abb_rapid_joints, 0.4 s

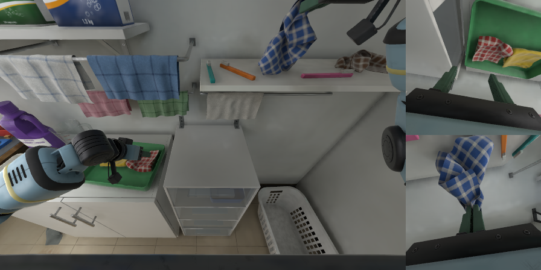R joints 100 34 -26 105 48 -93 27, 579 -241 1403, 92 23 -33, -25 97 0, 2. L joints 59 55 -46 125 43 -81 48, 499 260 970, 57 -8 -82, 13 99 -1, 69. Torso joints 473. Base. Head 0 43. Camera 151 0 1398, 73 0 -68, 0 -100 0
T_ROB_R: MoveAbsJ [100.0,34.1,-25.6,105.3,48.0,-92.6,26.6], vmax, fine, tool0;
T_ROB_R: g_MoveTo 2.5;
T_ROB_L: MoveAbsJ [59.3,55.0,-46.5,124.8,43.2,-81.0,47.9], vmax, fine, tool0;
T_ROB_L: g_MoveTo 69.5;
Set_torso [473.0];
Set_base [0.0,0.0,0.0];
Set_head [0.0,43.1];

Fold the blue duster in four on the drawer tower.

T_ROB_R: MoveAbsJ [104.4,32.1,-25.1,102.8,48.0,-91.9,25.5], vmax, fine, tool0;
T_ROB_R: g_MoveTo 0.2;
Set_base [0.2,-0.3,0.0];
